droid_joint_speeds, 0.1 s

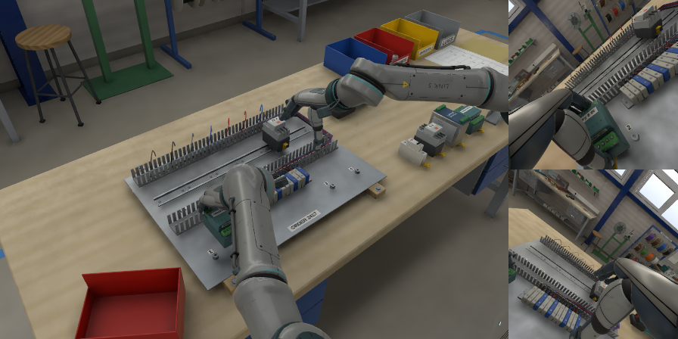R joints 134 39 66 91 61 83 -139, 636 -151 225, 16 3 -99, 96 -22 15, 93, tips 15 -10 122, 21 104 119, 4 105 123, -13 106 120, -28 102 98. L joints 115 26 65 77 75 61 -156, 677 56 73, 0 0 -100, -97 23 0, 85, tips 15 2 123, 21 -99 121, 4 -97 123, -13 -97 119, -28 -94 102. Torso joints 708. Camera 241 479 766, 48 -57 -67, -77 -64 0

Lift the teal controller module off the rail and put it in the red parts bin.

[0.01, -0.01, 0.00, 0.01, 0.00, 0.01, 0.01, 0.00, 0.000, 0.000, 0.000, 0.000, 0.000, 0.000, 0.000, 0.000, 0.000, 0.000, 0.000, 0.000, 0.000, 0.000, 0.000, 0.36, 0.25, 0.05, 0.17, 0.16, 0.31, -0.30, 0.25, 0.000, 0.000, 0.000, 0.000, 0.000, 0.000, 0.000, 0.000, 0.000, 0.000, 0.000, 0.000, 0.000, 0.000, 0.000, 0.000]
